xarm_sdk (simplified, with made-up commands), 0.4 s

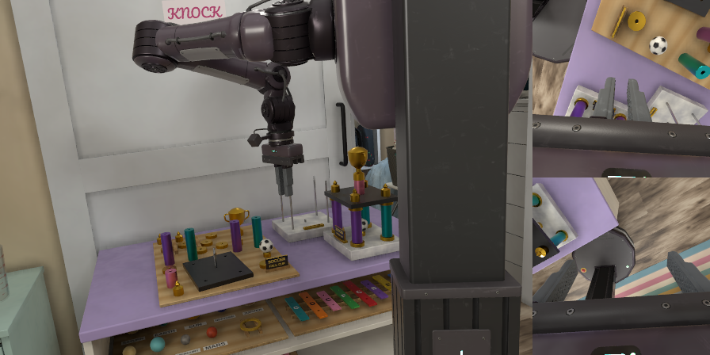R 407 -176 336, 0 0 -100, 0 -100 0, 110. L 297 283 202, 0 0 -100, 71 70 0, 14. Base. Camera -740 181 459, 97 14 -21, 12 -99 -9
right.set_servo_cartesian([406.9, -176.2, 335.5, 180.0, 0.2, 0.0])
right.set_gripper_position(850)
left.set_servo_cartesian([297.3, 282.6, 201.6, -179.7, 0.1, 134.8])
left.set_gripper_position(111)
base.move(0.0, 0.0, 0.0)

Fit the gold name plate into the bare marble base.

right.set_servo_cartesian([406.4, -176.0, 335.9, 180.0, 0.2, 0.0])
left.set_servo_cartesian([251.8, 325.0, 131.6, -180.2, 0.2, 119.9])
base.move(-0.1, 0.0, 0.0)
